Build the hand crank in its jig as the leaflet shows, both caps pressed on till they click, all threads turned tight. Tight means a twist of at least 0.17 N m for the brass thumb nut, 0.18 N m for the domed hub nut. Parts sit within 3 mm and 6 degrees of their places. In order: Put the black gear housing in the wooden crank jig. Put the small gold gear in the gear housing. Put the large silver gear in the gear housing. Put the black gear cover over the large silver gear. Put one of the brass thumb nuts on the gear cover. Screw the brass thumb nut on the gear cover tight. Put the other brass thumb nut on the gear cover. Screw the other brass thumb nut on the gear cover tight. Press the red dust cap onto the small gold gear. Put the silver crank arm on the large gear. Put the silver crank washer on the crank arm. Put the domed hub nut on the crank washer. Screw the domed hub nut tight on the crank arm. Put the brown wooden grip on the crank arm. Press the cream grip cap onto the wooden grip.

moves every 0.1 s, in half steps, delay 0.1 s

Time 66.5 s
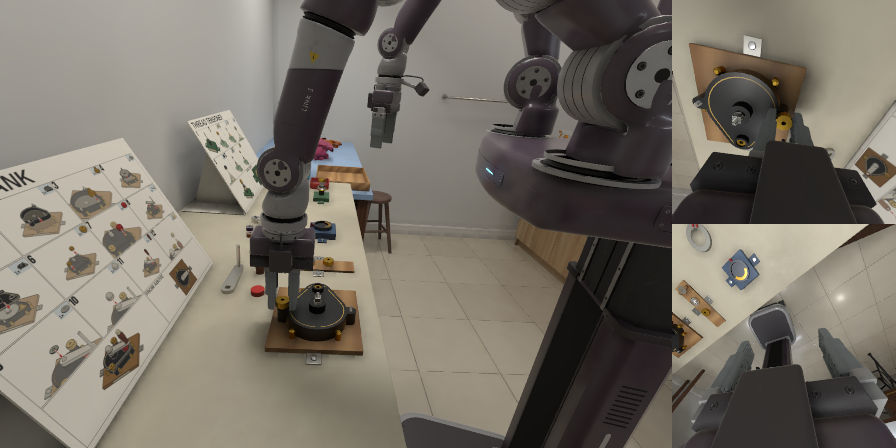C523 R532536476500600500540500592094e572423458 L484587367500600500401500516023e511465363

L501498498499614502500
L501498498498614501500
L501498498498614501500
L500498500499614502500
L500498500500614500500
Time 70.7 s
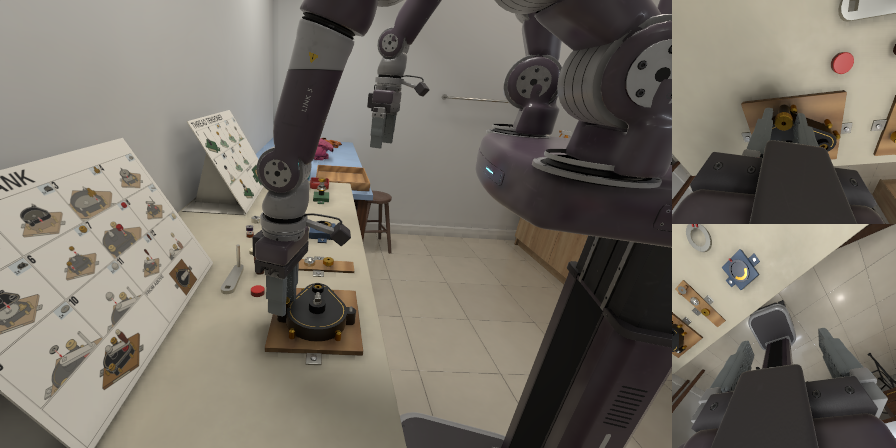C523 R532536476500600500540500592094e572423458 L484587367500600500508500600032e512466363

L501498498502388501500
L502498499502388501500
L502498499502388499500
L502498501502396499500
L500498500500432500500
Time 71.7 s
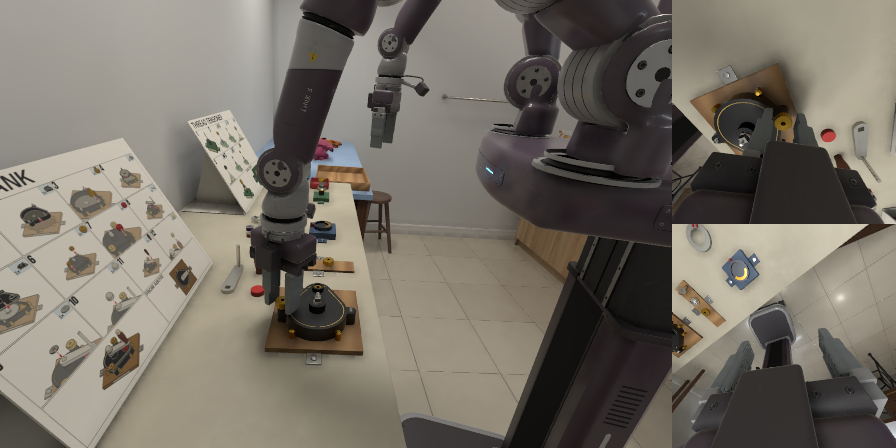C523 R532536476500600500540500592094e572423458 L484587367500600500420500561024e512466363

L502500501500610500500
L502500499499612502500
L502500499499612502500
L502500499498612501500
L502500499498612499500
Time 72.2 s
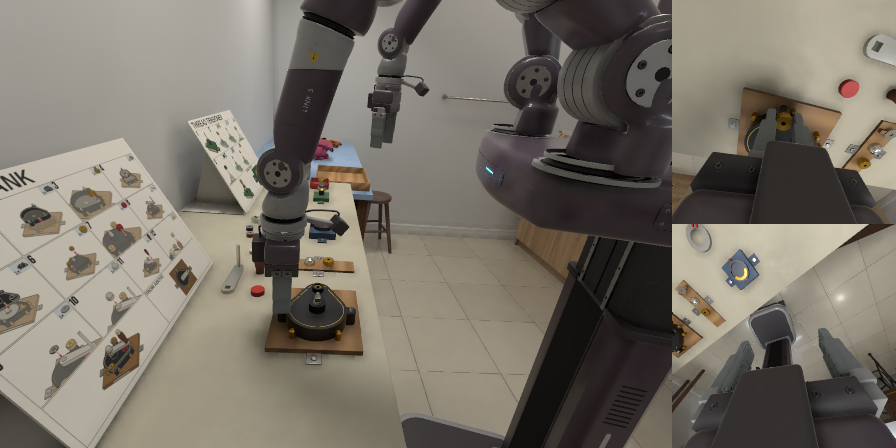C523 R532536476500600500540500592094e572424458 L484587367500600501510499600024e512466363

L502498499498612499500
L502498499498612499500
L502498499498612501500
L502498499498612501500
L502498499499612502500
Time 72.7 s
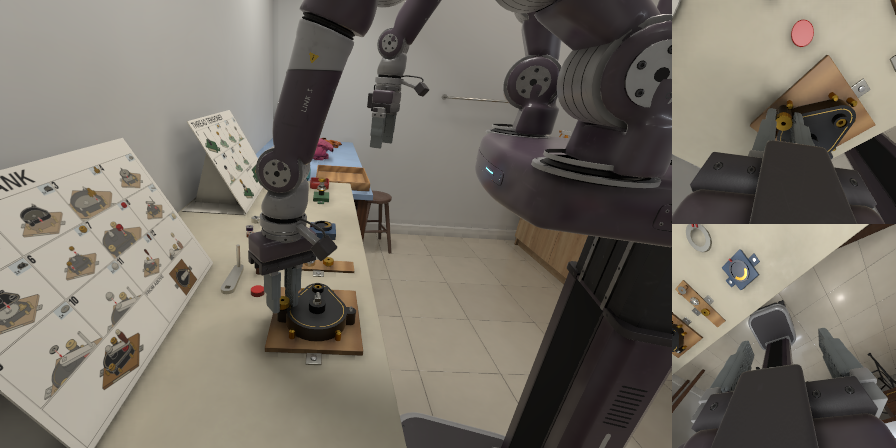C523 R532536476500600500540500592094e572423458 L484587368500600500590500543024e512466363

L502498499499612502500
L502498499498612501500
L502498499498612501500
L502498499499612502500
L502498499499612502500
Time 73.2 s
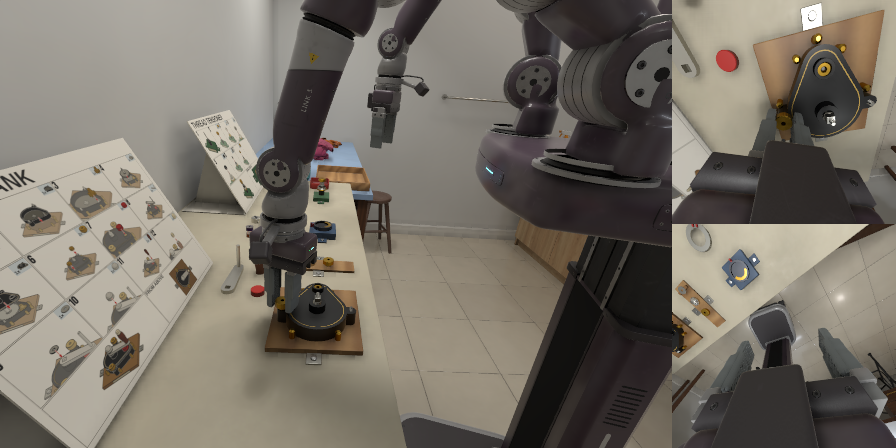C523 R532536476500600500540500592094e572423458 L484587368500600500584500445024e512466363

L502498499499606502500
L502498499499582502500
L502498499500554500500
L501498498500540500500
L501498498500536500500
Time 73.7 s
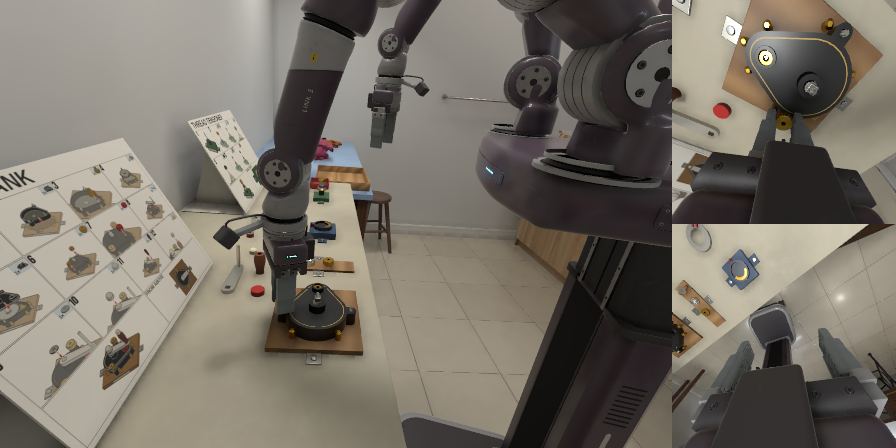C523 R532536476500600500540500592094e572423458 L484587367500600500531500405024e512466363

Re498502501 L501498498500536500500e492498500
L501498498500534500500
L502498499500522500500
hold
hold
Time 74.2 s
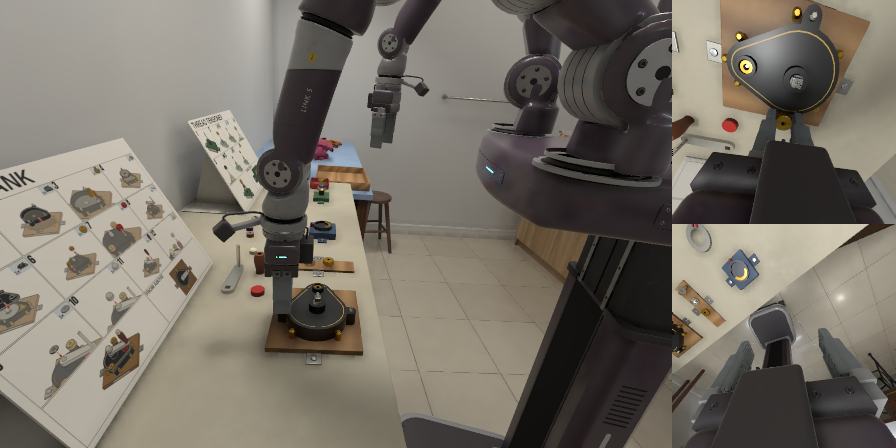C523 R532536476500600500540500592094e572424458 L484587367500600500508500400024e511465363

L500498500500456500510
L500498500500412500508
L502498499500394500500
L502500499500394500500
L502500501500392500500
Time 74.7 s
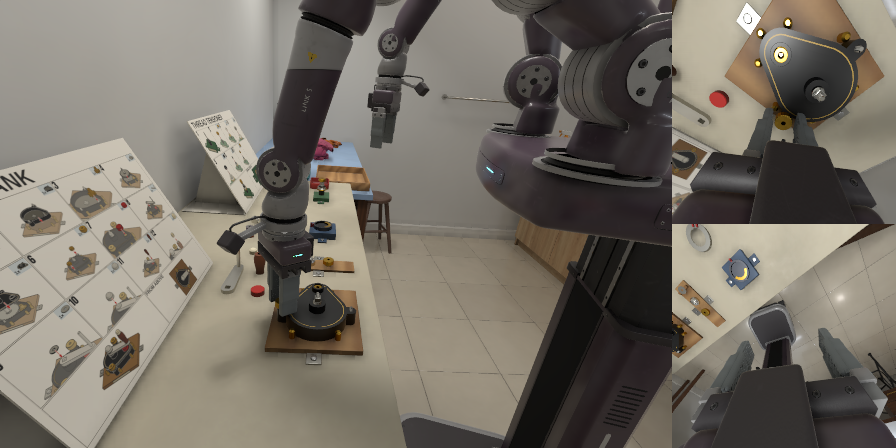C523 R532536476500600500540500592094e572424458 L484587367500600500570500429032e511466363

L502498501502392501500
L502498501502394501500
L502498499500402500500
L501498498500438500500
L500498500500476500500
